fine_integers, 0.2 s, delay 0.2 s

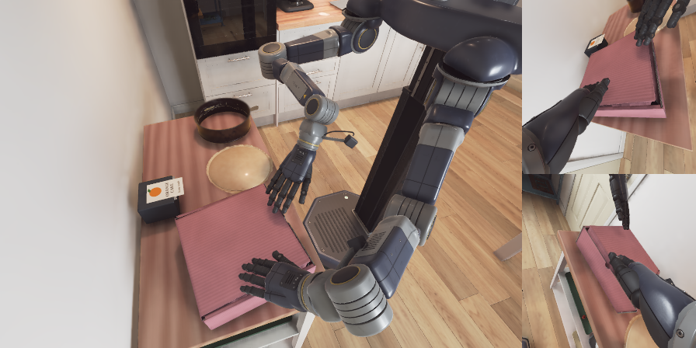R 429 166 110, 0 -1 -100, 80 61 -1, 30, tips 56 104 74, 27 143 97, 5 153 102, -18 145 97, -40 123 86. L 557 426 118, -2 2 -100, -63 77 3, 29, tips 56 -104 74, 26 -142 99, 4 -153 102, -18 -145 97, -40 -123 85. Base. Camera 641 588 694, -16 -66 -74, -96 28 -4
42867,16605,10981,13933,28133,-174,2970,5551,10367,7436,2689,14345,9722,480,15329,10229,-1772,14478,9696,-3983,12280,8550,55686,42566,11763,10511,-29453,-443,2879,5586,-10382,7442,2635,-14178,9925,404,-15344,10188,-1783,-14509,9731,-3972,-12286,8515,0,0,0

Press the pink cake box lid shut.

42763,17545,7547,13945,28106,-62,2976,5552,10364,7438,2691,14343,9725,455,15338,10199,-1694,14467,9742,-3986,12277,8553,55683,42461,11820,10507,-29452,-444,2919,5608,-10373,7426,2702,-14373,9604,409,-15382,10167,-1752,-14447,9793,-3970,-12244,8554,-6,-4,0
